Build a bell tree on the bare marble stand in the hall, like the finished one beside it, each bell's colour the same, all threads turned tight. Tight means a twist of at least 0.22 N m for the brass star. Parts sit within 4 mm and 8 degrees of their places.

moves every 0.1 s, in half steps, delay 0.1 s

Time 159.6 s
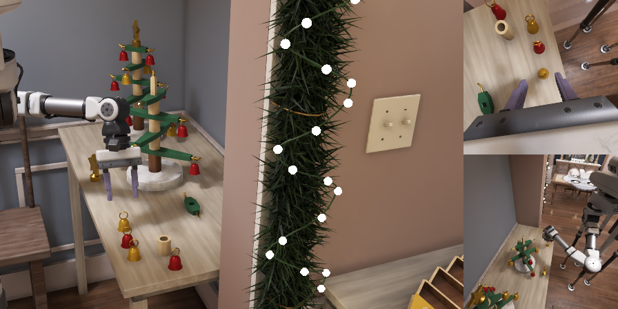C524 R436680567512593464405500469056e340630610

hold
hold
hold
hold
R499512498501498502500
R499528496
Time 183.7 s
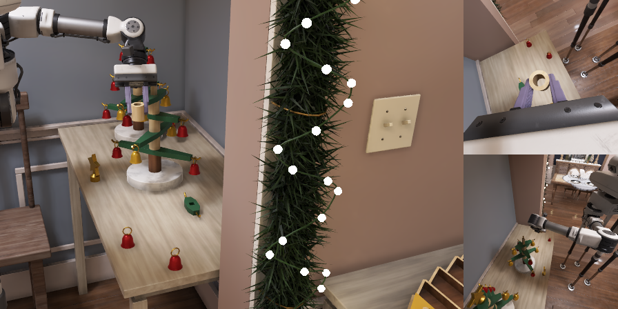C524 R441622602520579442405500467031e342573610

R483440618500460500500
R487444623500464500500e498500499
R490450626500466500500e513510509
R493454623500468500500
R498460613500470500500
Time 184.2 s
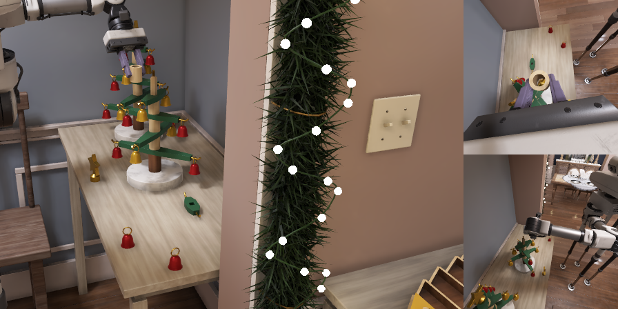C524 R437609632537578450420500440031e342572610

R504466597501472502500
R507478567502478501500
R508490535502486499500
R508498512
R503500503500498500500
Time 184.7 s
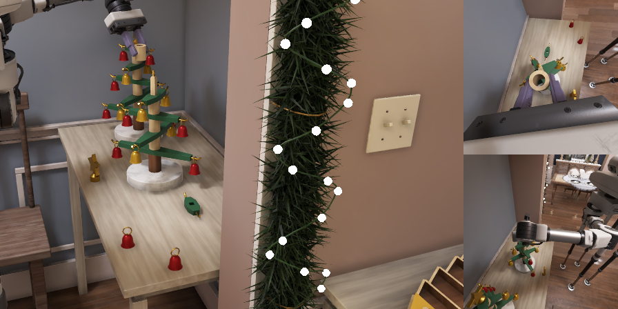C524 R438602650546579459433500426031e347571612

R502502499
hold
R501500498
R512502490
R523504479
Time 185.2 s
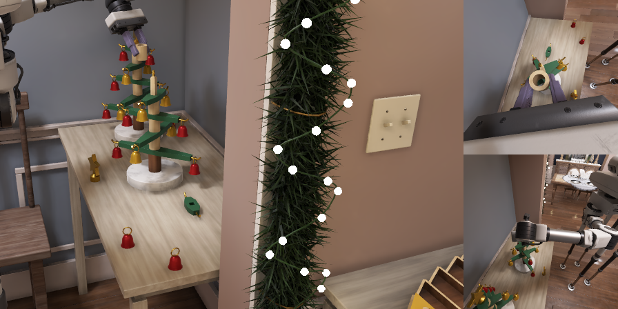C524 R438602650546579459434500425031e347571612

R534508469
R541512463498500499500
R536520468e504500501
R525526478
R512526490
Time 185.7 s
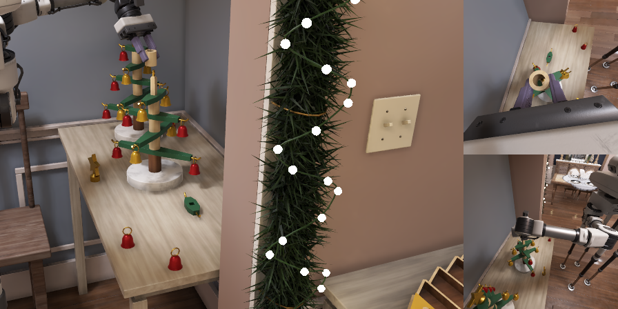C524 R448607642546578458434499425031e348571612

R503526497
R500526500
R498526501
R498526501
R500528500
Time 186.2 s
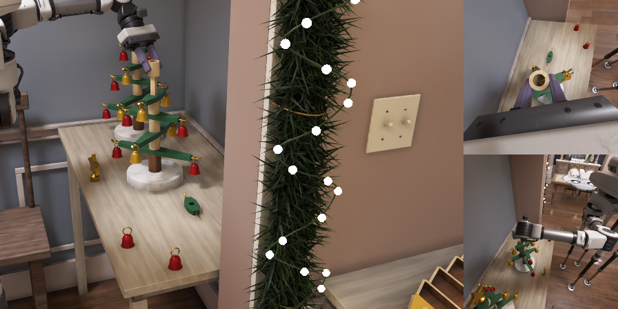C524 R448613641547578458433500425031e347575613

R501536502
R501542502
R500542500
R500538500
R500530500
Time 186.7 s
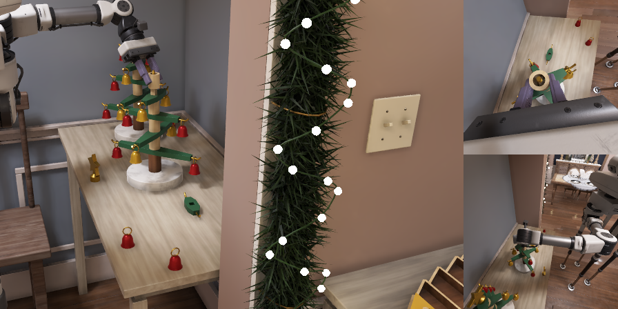C524 R448623641546578458433500425031e346580614

R500520500500500500519
R500510500
hold
hold
hold
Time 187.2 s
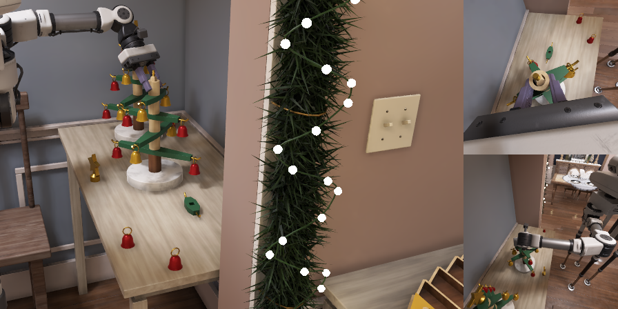C524 R448627641546578458433500425042e346582614

hold
hold
hold
hold
R493486506
R488472510
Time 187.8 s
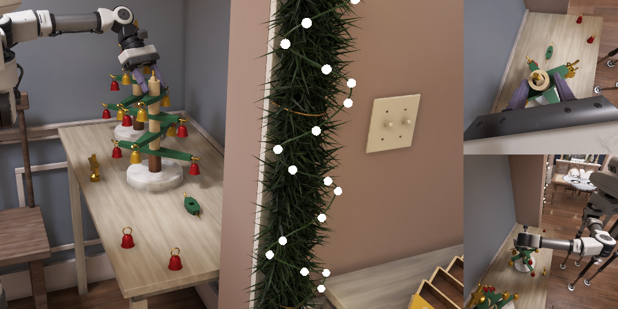C524 R447625642547578458433500425050e346581614

R490456507503500503500e504466493
R499448498506500505500
R521452479507502508500
R540464461509506510500
R556482437512514513500e542474502
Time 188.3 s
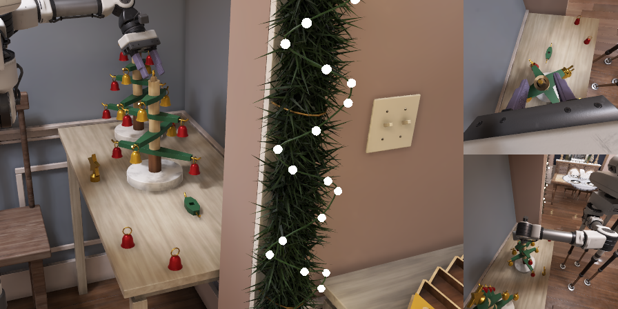C524 R452614637540583462431500427050e350572612

R558500422515520514503e550484506
R545530420520528517500e547504511
R528558427522532518500e541516513
R524582434521530515500e539520513
R526598440518526511500
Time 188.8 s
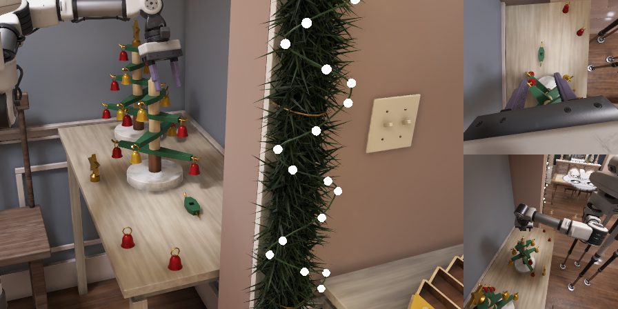C524 R462627618518594471415500447053e362572615

R533606442515520508500
R538606445512516507500
R541606448510514505500
R544606451509512503500
R543608456509510503500
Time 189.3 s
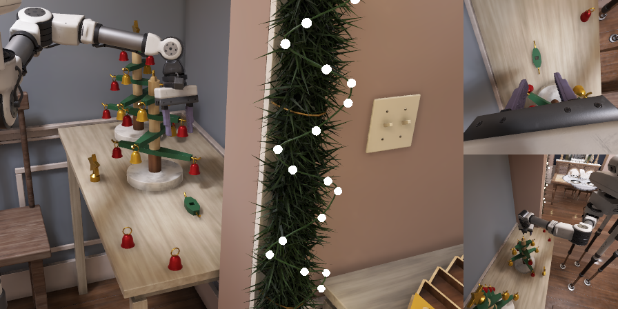C524 R472653605510597478409500459053e376580618

R540608459507510504500
R534606467507506502500
R525598474506504500500
R516572485504502501500
R507546494
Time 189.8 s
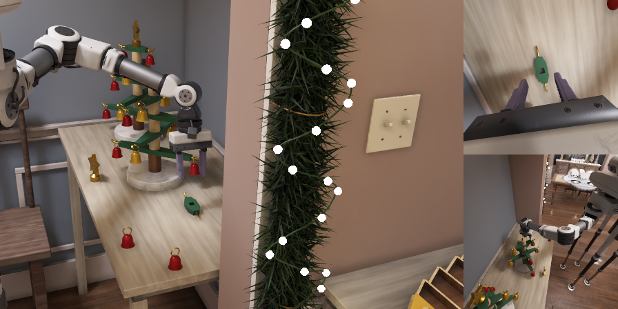C524 R480680597506598483407499464053e391592618

R502522499
hold
hold
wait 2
R498512501
R498530501
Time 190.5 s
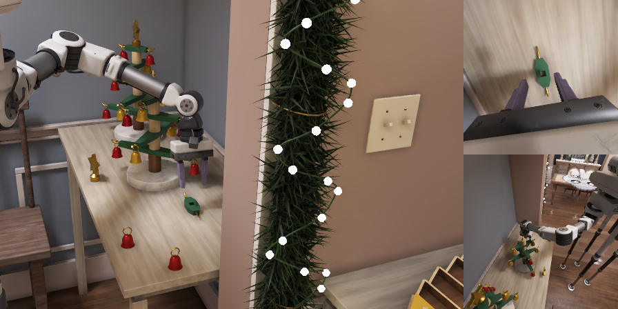C524 R479683597506598483407500464053e391594618

R498552499
R498562501
R498556501
R498542501
R500530500
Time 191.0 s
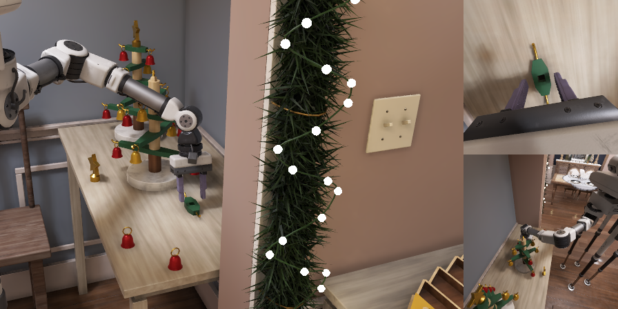C524 R479695597506598483407500464053e393601618

R500520500502498499500
R500512500
hold
hold
R500500500500500500460
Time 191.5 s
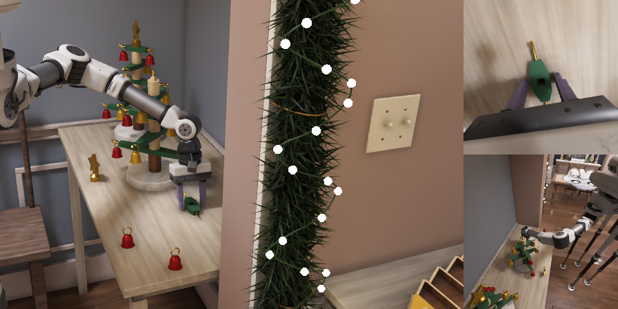C524 R479699597506599484407500464053e394603618

R500500500500500500460
R500500500500500500460
R500500500500500500460
R500500500500500500490
R500500500500500500490
R500500500500500500490
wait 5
R499482502
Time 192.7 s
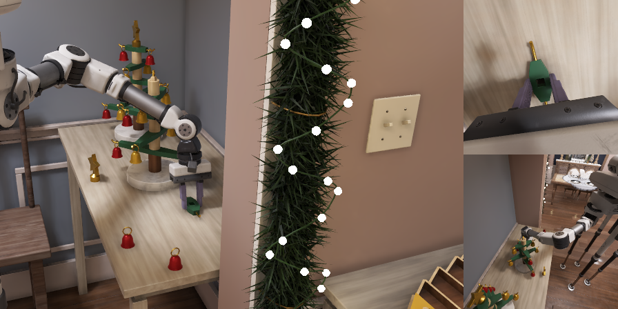C524 R479699597506599484407500464035e394603618

R497460505
R495426512
R491398517
R487378525
R483372528498502501500e463426496
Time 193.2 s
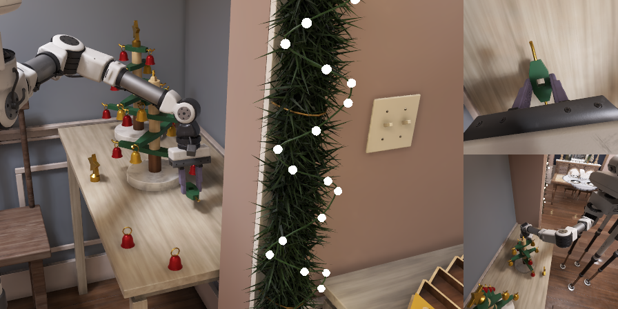C524 R477678600507599484407501463035e388591619

R484372530
R483372532501498502500
R482372537501494502500
R482374539500492500500
R481376541498492501500e469468493
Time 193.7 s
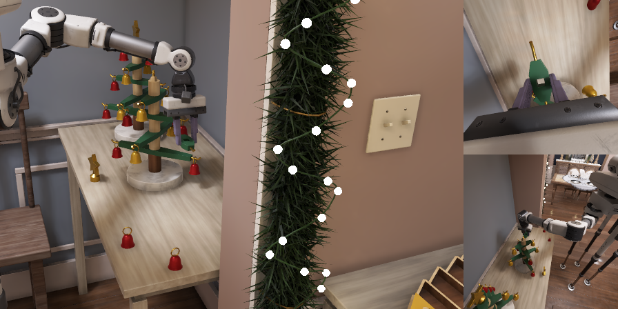C524 R473647608507599484408500461035e378573616

R478376546500490500500e474482495
R476380551500486500500e477494499
R474386560500482500500e484486494
R469398572498476501500
R465412584501468502500
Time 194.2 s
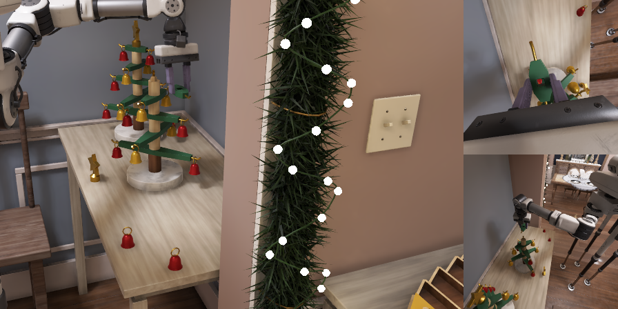C524 R466612624509598485415500447035e373568614

R458444596501458502500
R450476605500450500500
R436502601500440500500
R429512584500436500500e444516502
R443510553502448499500e451516502
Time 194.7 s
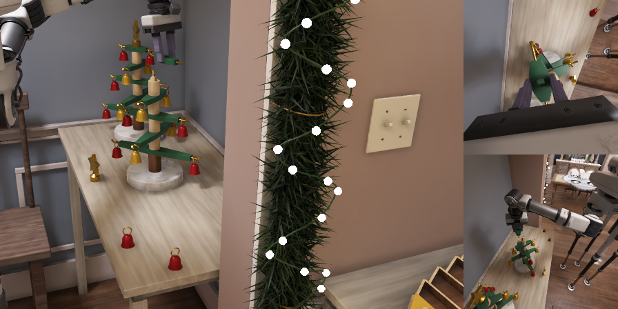C524 R453605647514598490444499417035e364567613

R465504523500464500500e466506498
R485500507501482502500
R496500499
hold
R500500500500500500500
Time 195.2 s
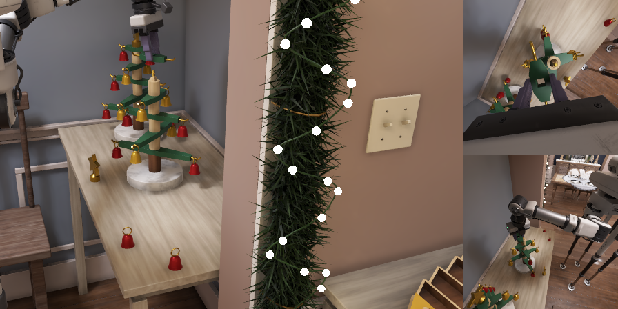C524 R446606652516599494464500407035e359567613

R499500498
R502500485
R504502472
R506506457e483504499
R506510450e481522506
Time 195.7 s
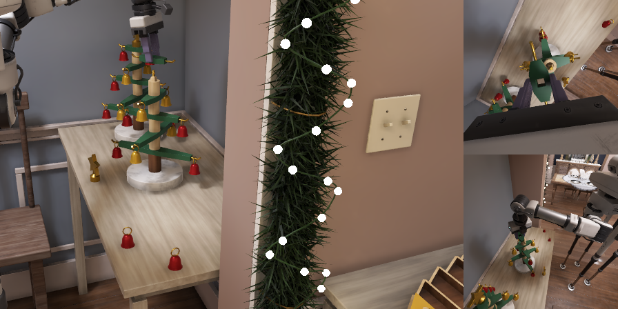C524 R447607645516599494464500407035e357567612

R506518465e486528508
R504524484
R501524496
R499522498
R500522500
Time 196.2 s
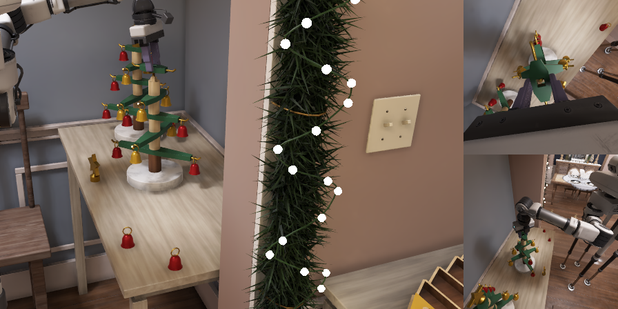C524 R448612642516599494464500407035e355572614

R500522500
R500522500
R500520500
R501516502502500499500
R500512500502500499517
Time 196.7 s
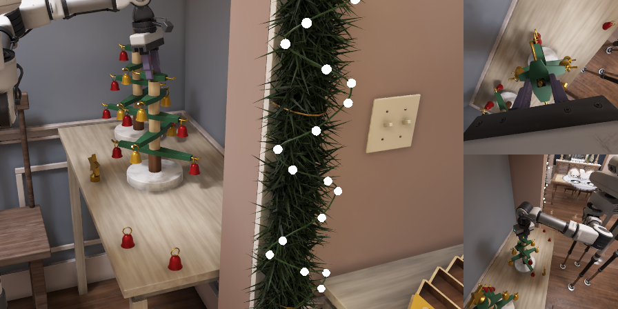C524 R448618642516599495464501407035e354574614

R500508500
hold
hold
hold
hold
R498484499
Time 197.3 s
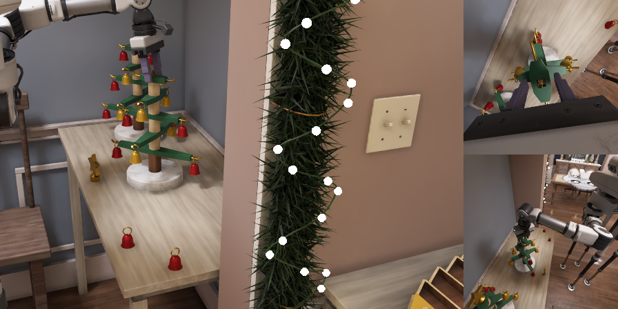C524 R448619642516599495464501407052e354575614

R493466498
R486446488498500499500
R479438473497502497500
R475454451498508494500
R472482429498514492500
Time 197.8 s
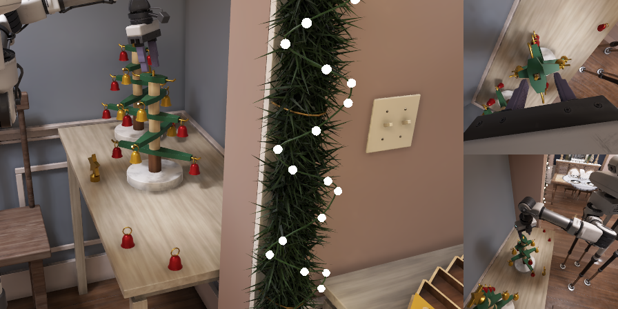C524 R444607636519598493462501407052e349570612

R477520409495522491500
R482550397493530492504
R490576398493538490500
R499592406490544488500
R510602416488546489500
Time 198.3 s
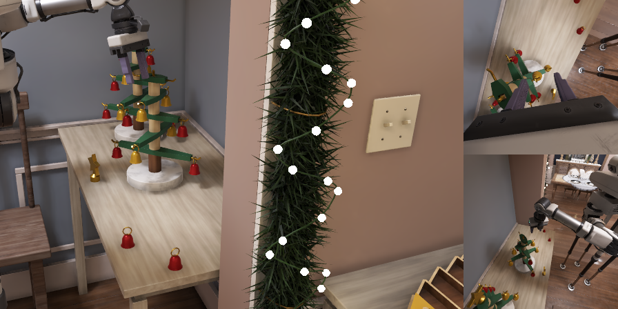C524 R440618613524596484440501420056e338583611

R516604420488548489500
R515602416489544491500
R511596411489538493500
R506586402490532495500
R502580397491528497500
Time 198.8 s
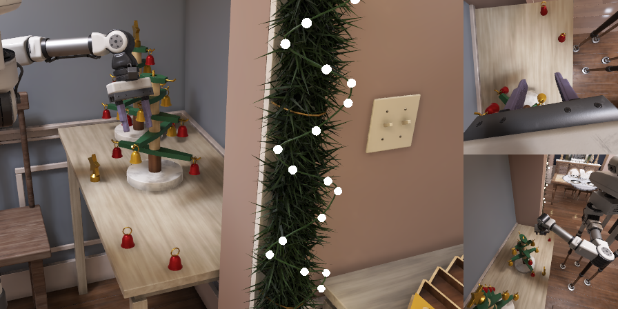C524 R443647587521591463413500451056e341604615

R497576394493524496500
R495574393493522498500
R493572393493520498500
R492574396495520497500
R493578406495518497500
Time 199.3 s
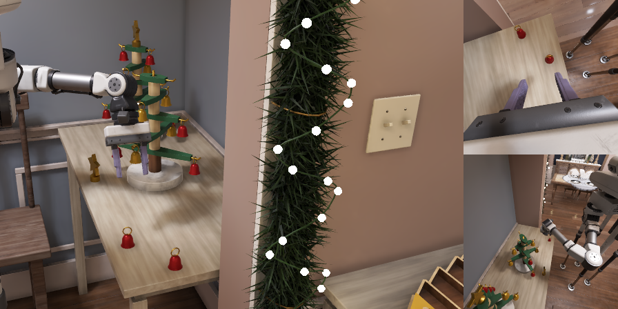C524 R442667559514588454404500470056e348617616

R493576423496514499500
R496562451496508501500
R498542478
R498522494
hold
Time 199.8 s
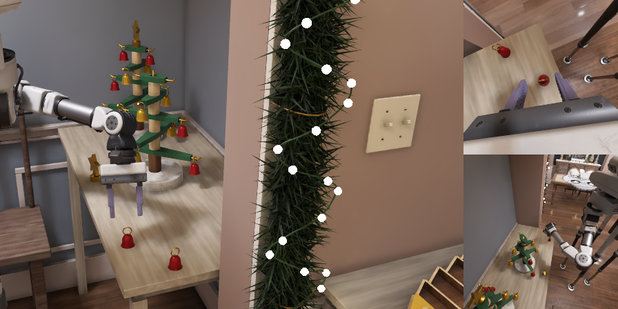C524 R441681547511586451403500477056e353625615

R500500500
hold
R500502500
R502514499
R503528497500502500500
R503546497
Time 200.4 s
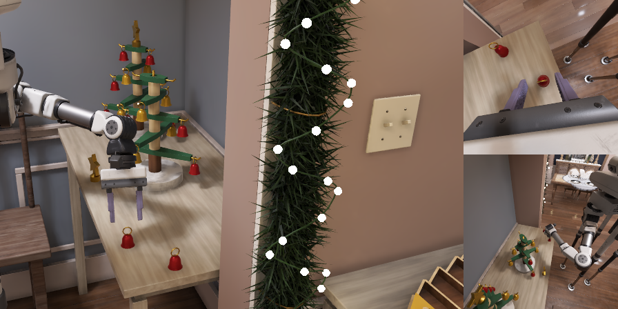C524 R441685546511587451402500478056e353626615

R503560497500502500500
R501554498
R500540500
R500528500
R500520500
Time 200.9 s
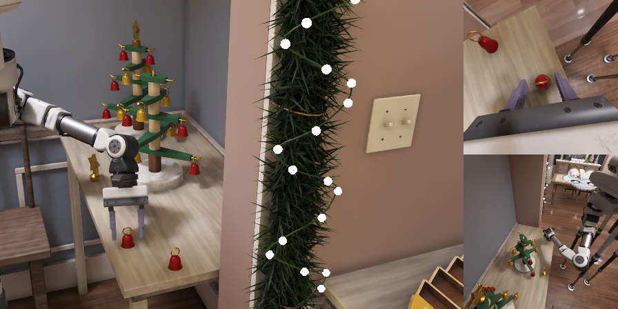C524 R441697546510586451402500479056e354631613

R501512502
hold
hold
R499498498502500499460
R500498500502500499460
